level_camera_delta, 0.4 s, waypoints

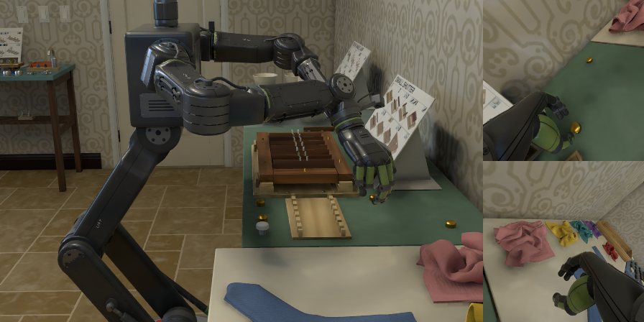R 258 436 1151, 0 100 0, 49 0 -87, 32, tips 15 24 124, 24 70 125, 6 70 125, -10 40 67, -21 39 59. L 354 545 1537, 1 100 0, -98 1 18, 32, tips 15 -23 124, 24 -71 125, 6 -70 125, -10 -40 66, -21 -39 60. Base. Camera 588, -1 30 95, 100 2 0

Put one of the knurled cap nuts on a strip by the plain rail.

R500500500500500500501t500500500i500500500m500500500r500500500l499500500 L500541502501500499501t500500500i500500501m500500500r500500500l500500500 B500500500
